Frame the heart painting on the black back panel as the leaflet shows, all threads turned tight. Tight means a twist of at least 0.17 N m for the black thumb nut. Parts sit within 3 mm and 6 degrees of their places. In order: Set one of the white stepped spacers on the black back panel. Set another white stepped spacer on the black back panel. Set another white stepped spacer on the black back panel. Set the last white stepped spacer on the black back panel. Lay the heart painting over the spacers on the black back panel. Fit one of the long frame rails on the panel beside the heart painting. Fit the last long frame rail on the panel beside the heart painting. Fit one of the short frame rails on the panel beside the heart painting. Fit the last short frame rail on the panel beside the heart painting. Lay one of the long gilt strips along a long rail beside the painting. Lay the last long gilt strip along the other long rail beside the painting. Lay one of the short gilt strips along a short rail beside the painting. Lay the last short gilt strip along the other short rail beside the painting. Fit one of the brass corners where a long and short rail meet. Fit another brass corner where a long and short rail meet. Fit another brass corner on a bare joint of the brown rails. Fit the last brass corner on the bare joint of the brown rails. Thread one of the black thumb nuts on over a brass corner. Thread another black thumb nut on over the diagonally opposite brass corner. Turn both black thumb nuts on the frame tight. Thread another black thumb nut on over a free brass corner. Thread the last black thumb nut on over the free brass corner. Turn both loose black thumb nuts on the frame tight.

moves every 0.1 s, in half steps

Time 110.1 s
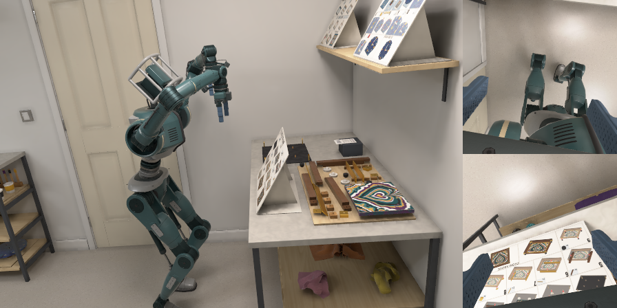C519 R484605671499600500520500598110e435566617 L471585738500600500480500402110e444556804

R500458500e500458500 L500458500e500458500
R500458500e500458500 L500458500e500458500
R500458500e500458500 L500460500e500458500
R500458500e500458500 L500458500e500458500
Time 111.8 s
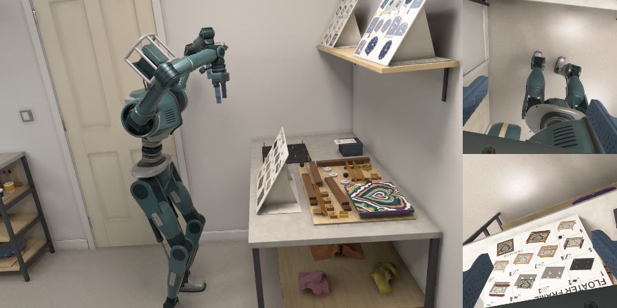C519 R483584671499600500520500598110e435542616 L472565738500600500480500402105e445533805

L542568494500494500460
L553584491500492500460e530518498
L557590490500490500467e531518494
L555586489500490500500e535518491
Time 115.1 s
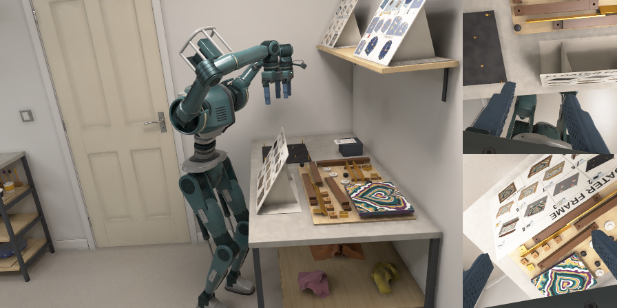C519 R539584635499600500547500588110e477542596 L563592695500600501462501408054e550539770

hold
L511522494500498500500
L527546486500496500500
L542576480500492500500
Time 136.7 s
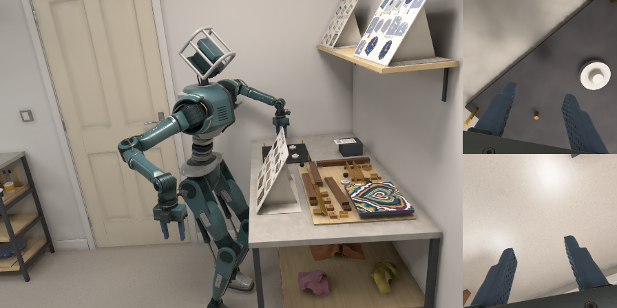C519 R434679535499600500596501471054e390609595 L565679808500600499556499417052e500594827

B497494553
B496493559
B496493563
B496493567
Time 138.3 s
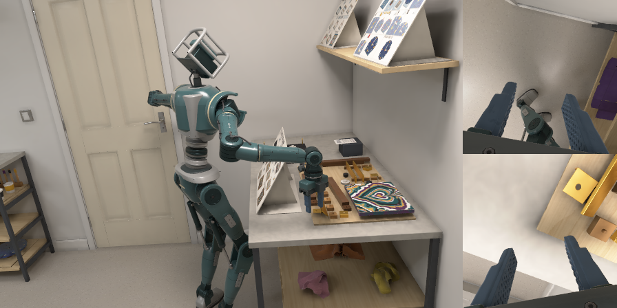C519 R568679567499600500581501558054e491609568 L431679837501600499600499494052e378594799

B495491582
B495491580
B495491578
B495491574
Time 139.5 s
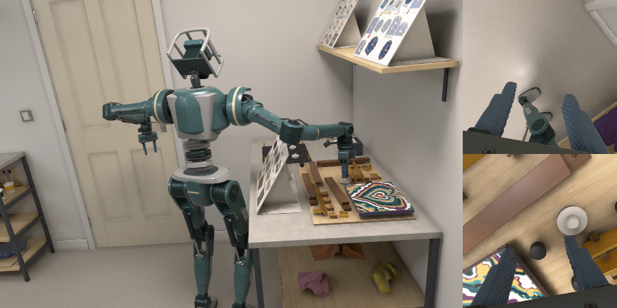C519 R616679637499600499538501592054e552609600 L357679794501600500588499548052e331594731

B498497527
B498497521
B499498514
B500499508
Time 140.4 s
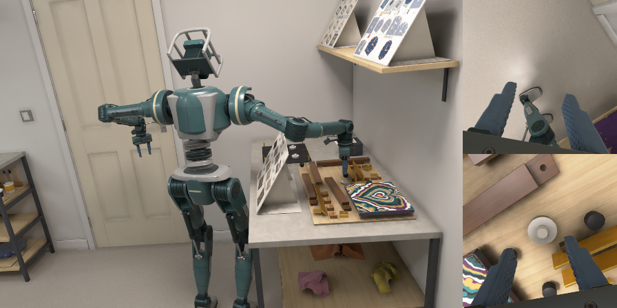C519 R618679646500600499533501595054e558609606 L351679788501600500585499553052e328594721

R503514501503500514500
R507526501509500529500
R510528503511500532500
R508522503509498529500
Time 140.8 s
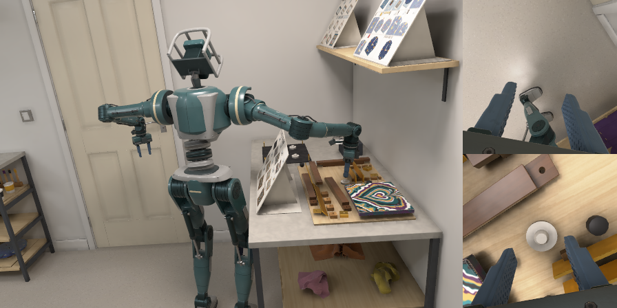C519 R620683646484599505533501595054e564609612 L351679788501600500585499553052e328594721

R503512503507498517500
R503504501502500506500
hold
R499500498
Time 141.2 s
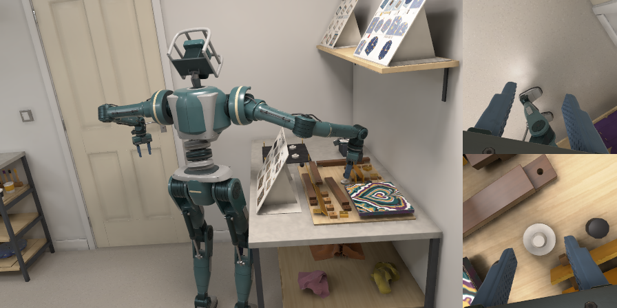C519 R620684647476597507532501595054e567609615 L351679788501600500585499553052e328594721

R497502499e495508498
R496514500
R493526503
R492532501
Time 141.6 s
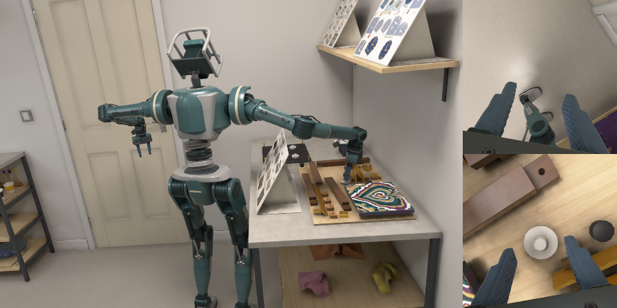C519 R619687647476597507532501595054e567610615 L351679788501600500585499553052e328594721

R493530503
R494524502
R496516502
R498510501
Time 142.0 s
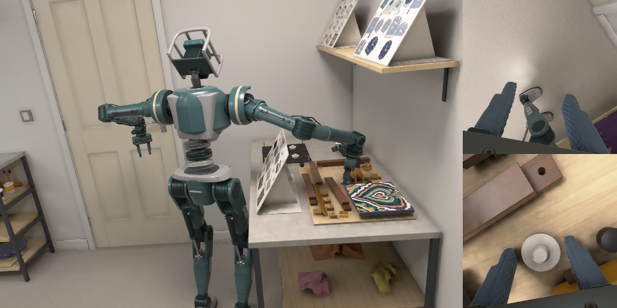C519 R618692647476597507532501595054e567612616 L351679788501600500585499553052e328594721

hold
hold
R500500500500500500477
hold
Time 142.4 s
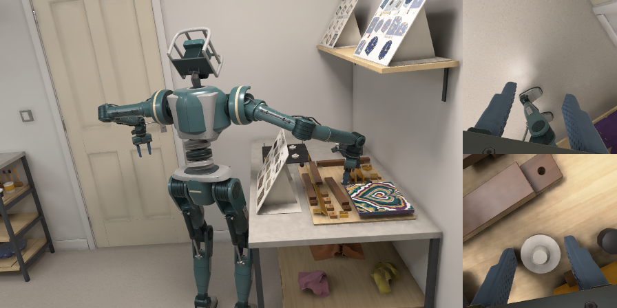C519 R618693647476597507532501595050e567612616 L351679788501600500585499553052e328594721

hold
hold
hold
hold
R500500500500500500492
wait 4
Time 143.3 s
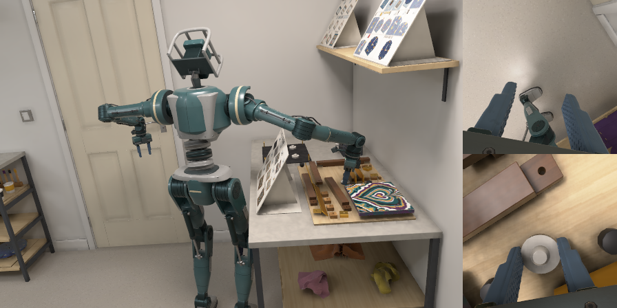C519 R618693647476597507532501595038e567612616 L351679788501600500585499553052e328594721

R500472500e492498490
R499446507e490490485
R487432531e491482484
R472434563e494486490
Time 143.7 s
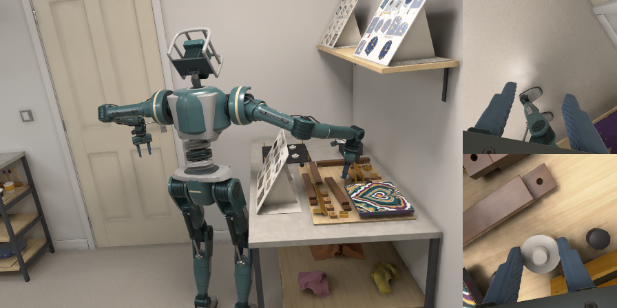C519 R617684650477597507532501595038e566610614 L351679787501600500585499553052e328594721

R458452595e506492504
R452476615e518492518
R446492628e533488534
R446496632e547462546
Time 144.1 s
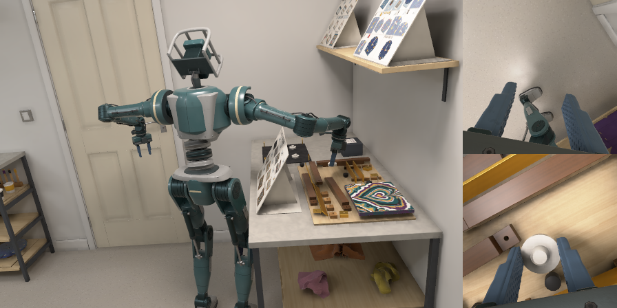C519 R607677673477597506532501595038e569608617 L351679788501600500585499553052e328594721

R446498632e558438563
R442502634e560434579
R440504634e558446595
R439504637e549462605
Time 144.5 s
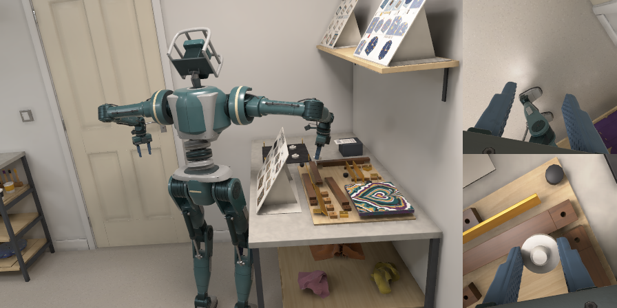C519 R596677700477597506532502595038e581595633 L351679788501600500585499553052e328594721

R445500635e540474613
R449496631502500499500e530482615 Le501506497
R450496628e520486619
R446500632
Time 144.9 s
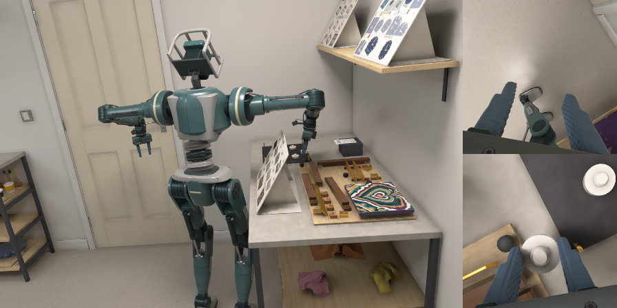C519 R584677728477597506532502595038e588591658 L351679787501600500585499553052e328595721

R444502633
R446500632
R446500632
R445500630
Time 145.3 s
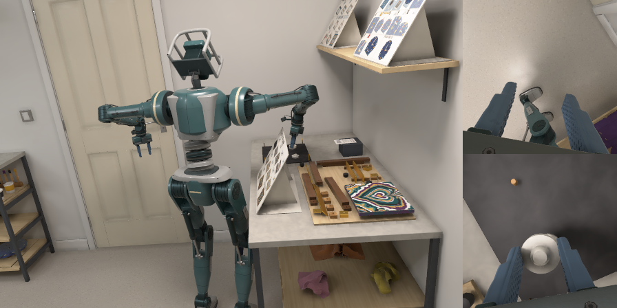C519 R573677756477597506532501595038e586590686 L351679788501600500585499553052e328594721

R445502630
R447504629
R452516621
R459530605
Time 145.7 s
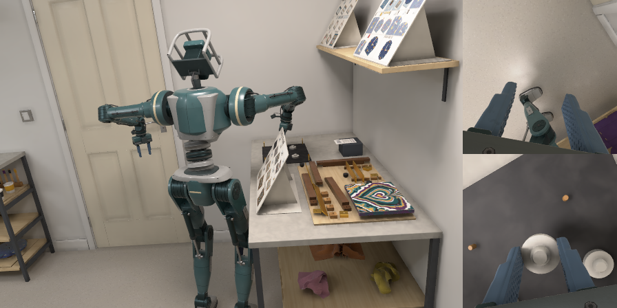C519 R562679783477597506532502595038e574596711 L351679788501600500585499553052e328594721

R471544572
R487546538
R501530513
R503512503
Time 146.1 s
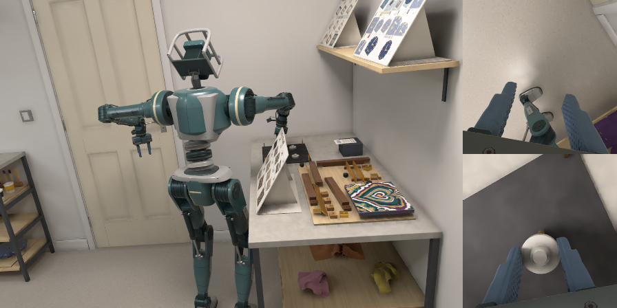C519 R557687793477597506532501595038e564604721 L351679788501600500585499553052e328594721

hold
hold
hold
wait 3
R502500499
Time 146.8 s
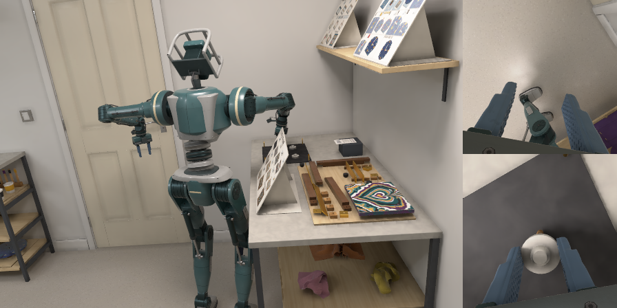C519 R557688793477597507532501595038e564604721 L351679788501600500585499553052e328594721

hold
hold
hold
R498500501
R494502502
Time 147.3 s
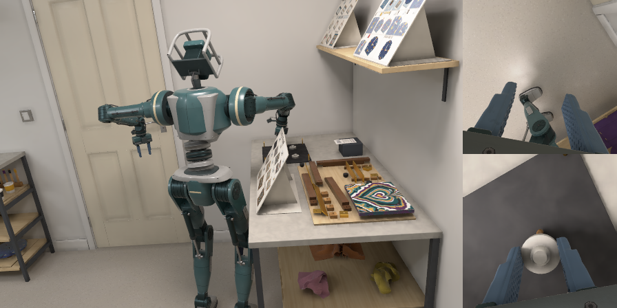C519 R558688793477597507532501595038e564604721 L351679788501600500585499553052e328594721

R491504504
R490504506
R490504506
R489504505
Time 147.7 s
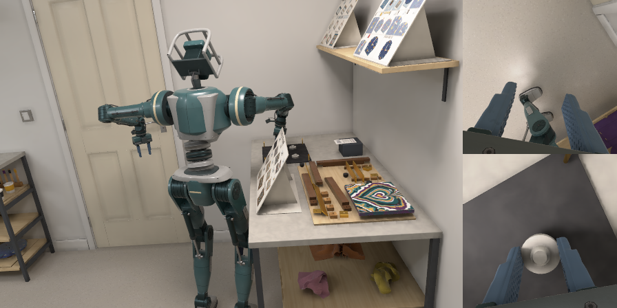C519 R555688794477597507532501595038e562605722 L351679788501600500585499553052e328594721

R491504504
R491504504501500502500
R493506503
R494508502
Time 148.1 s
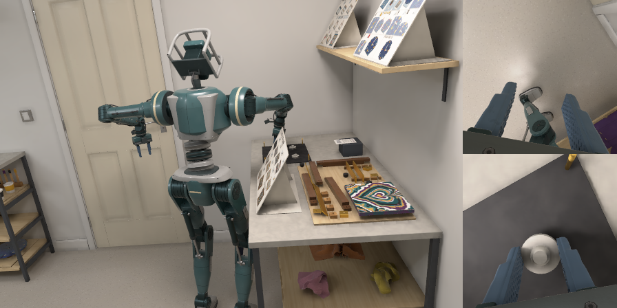C519 R554690795477597507532501595038e562605723 L351679788501600500585499553052e328594721

R498510501
R500510500
R500512500
R500512500
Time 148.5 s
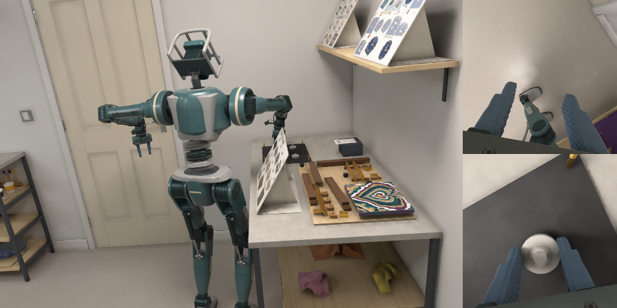C519 R553692795477597507532501595038e561607723 L351679788501600500585499553052e328594721

R500510500
R500508500
R500506500
hold
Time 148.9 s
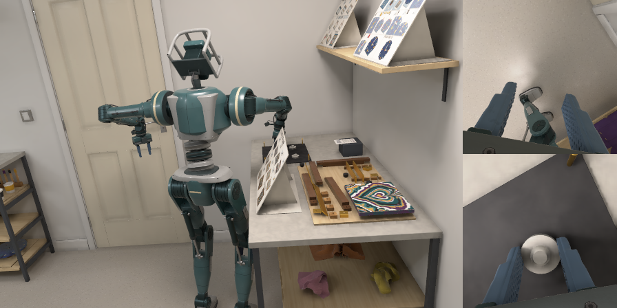C519 R553693795477597507532501595038e560608724 L351679788501600500585499553052e328594721

hold
R500500500
hold
hold
R500500500500500500514
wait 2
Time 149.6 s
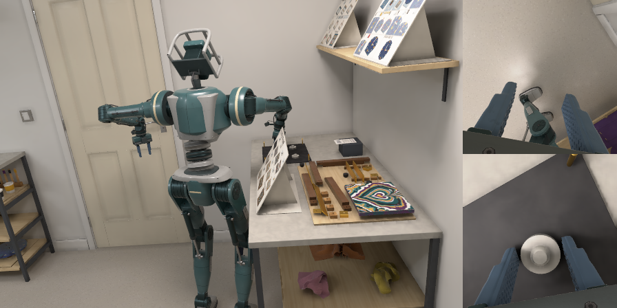C519 R553693795477597507532501595052e560608724 L351679788501600500585499553052e328594721

hold
hold
hold
R501474497
R505448491499502498500e525454488
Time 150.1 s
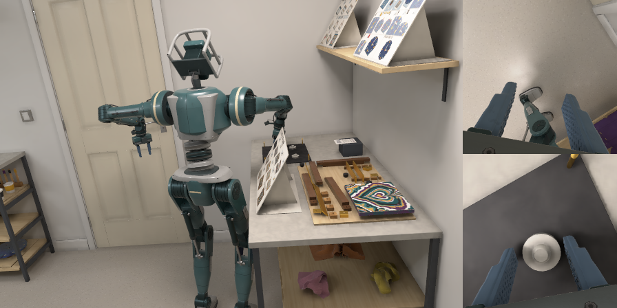C519 R554690795477597507532501595052e561607723 L351679788501600499585499553052e328594721

R523434467498506496503
R543440435498510494500
R562460408496512491500
R570478392494514490500
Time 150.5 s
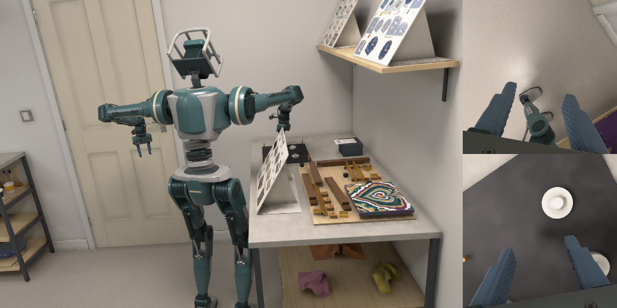C519 R563679780483598507539500592055e573594711 L351679788501600500585499553052e328594721

R576494383494516490500
R579500380494518490500
R579502380494518490500
R579500380492516490500
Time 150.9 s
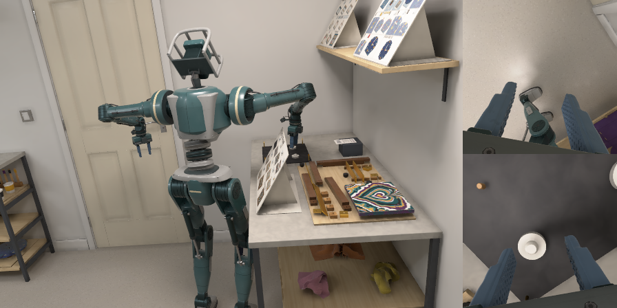C519 R579679755491600505550500586055e585589689 L351679788501600500585499553052e328594721

R577500380492516490500e527512385
R577500380492516490500
R578502378491516489500
R577500380491516489500
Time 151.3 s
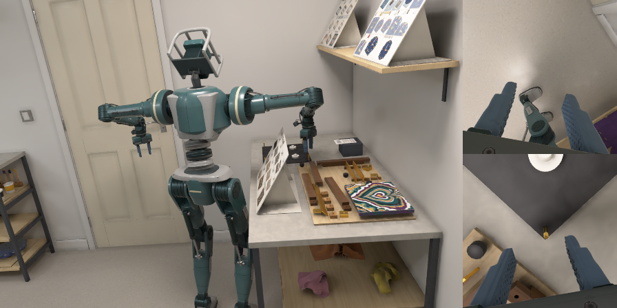C519 R596679729499600500560501580055e588590665 L351679788501600500585499553052e328593721

R577500380492518490500
R577502380492518490500
R576502383490516491500
R574502384490516491500
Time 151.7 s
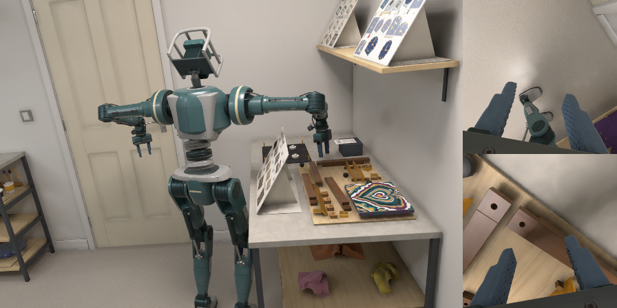C519 R611679704505600493570501572055e586592646 L351679787501600500585499553052e328594721

R577498380490516491500
R582496376489516489500
R580496377489518489500e475512448
R576498379490518491500e478516455
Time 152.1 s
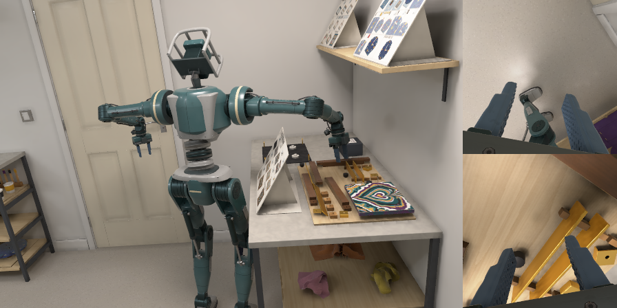C519 R628678678511598485578501562055e581594632 L351679787501600500585499553052e328594721

R574500379490516491500
R574502379488516492500
R575500381488516492500
R576502383489516494500
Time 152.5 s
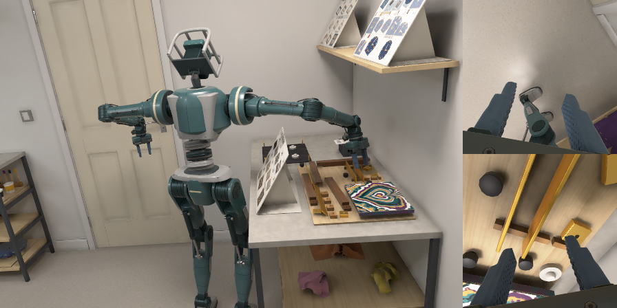C519 R643678652513596476585501552055e578596628 L351679788501600500585499553052e328594721

R570510390489516494500
R562518402491514495500
R545528430494510496500
R529532460496506495500
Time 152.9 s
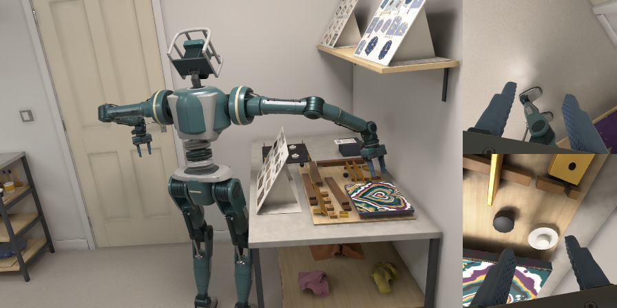C519 R654683633513594470590501544055e582595635 L351679787501600500585499553052e328594721

R514522486497502497500
R505508496
hold
hold
hold
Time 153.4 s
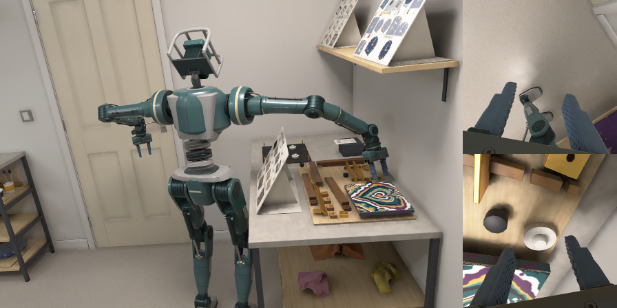C519 R655685632514594469590501544055e584595640 L351679788501600500585499553052e328594721

hold
hold
R499500503
hold
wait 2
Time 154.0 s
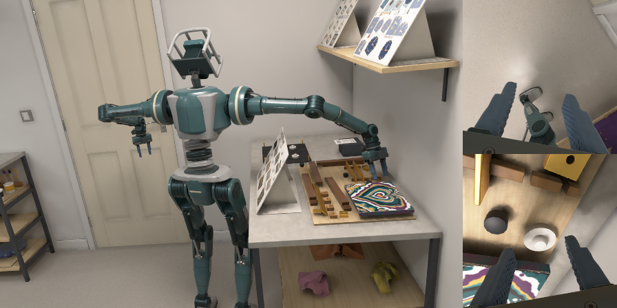C519 R655685633514594469590501544055e584595639 L351679788501600500585499553052e328594721

R504510494
R509518490499500498500
R511524489
R507526491
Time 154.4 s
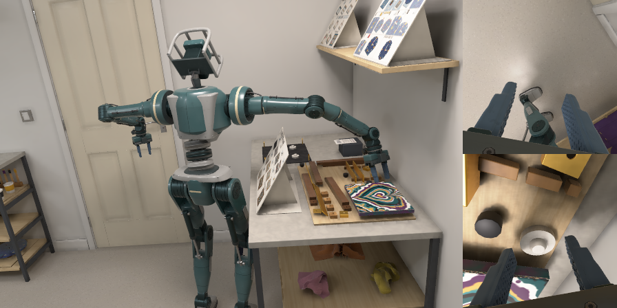C519 R657688631515594468590501544055e585596644 L351679788501600500585499553052e328594721

R506524493
R502518495
R501510497e499512503
Re498506494
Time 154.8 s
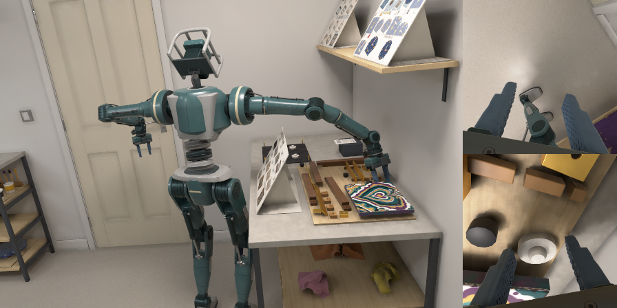C519 R657692630515594468590500544055e586599648 L351679788501600500585499553052e328594721

hold
R500500500
hold
R500502500500500500476
hold
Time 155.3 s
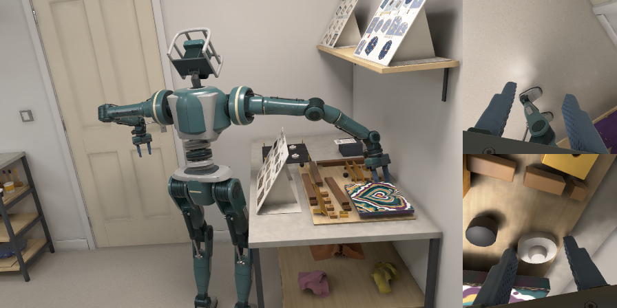C519 R657692630515594468590500544047e586600648 L351679788501600500585499553052e328594721

hold
hold
hold
hold
R500500500500500500493
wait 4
R497478499501500502500
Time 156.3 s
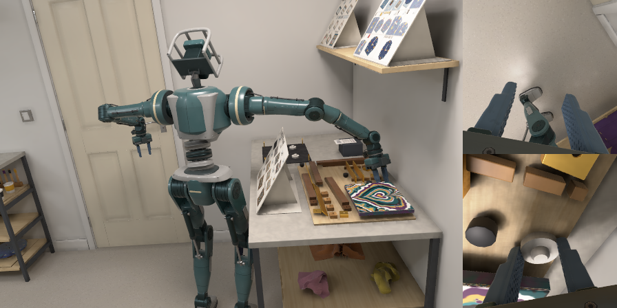C519 R658692630515594468590500544038e586600648 L351679788501600500585499553052e328594721

R494454502
R480440519
R465438542
R451444565
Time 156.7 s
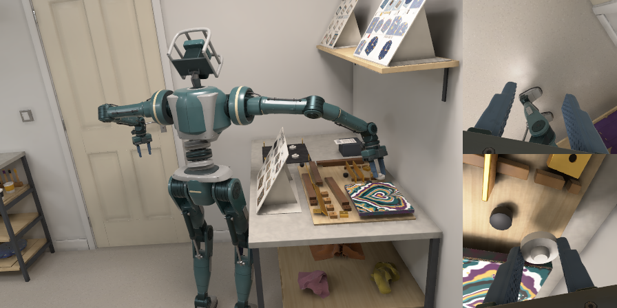C519 R653681634514594469590501544038e582594634 L351679787501600500585499553052e328594721

R435456585499498498500
R419478598e489472479 Le498500501
R408498598499500503500e499476498
R404510599500502504500
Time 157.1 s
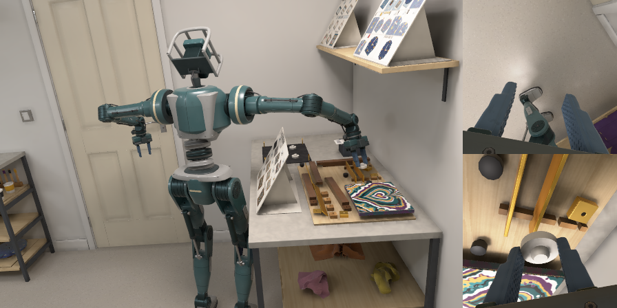C519 R638675653516593468590500545038e578590627 L350679788501600500585499553052e328594721

R406506603
R408502602
R408502602
R409502601
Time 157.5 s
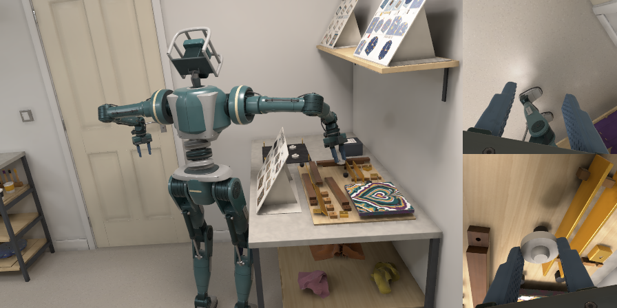C519 R619675674515594468590500544038e581591632 L351679788501600500585499553052e328594721

R411502599
R411500599
R409500601
R411500601
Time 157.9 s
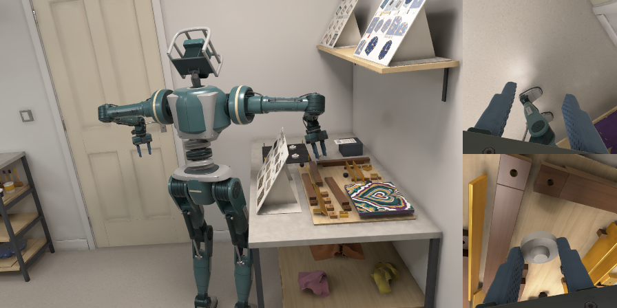C519 R600675696515594468590500544038e586594645 L351679788501600500585499553052e328594721

R413500600
R412498598
R411498601
R413500600
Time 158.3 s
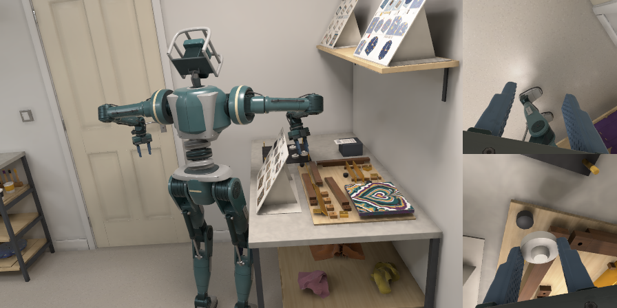C519 R582675717515594468590500544038e588598666 L351679788501600500585499553052e328594721

R413500600e487512617
R414502597e478506617 Le498498501
R415504599e469510614
R423520587e461518602
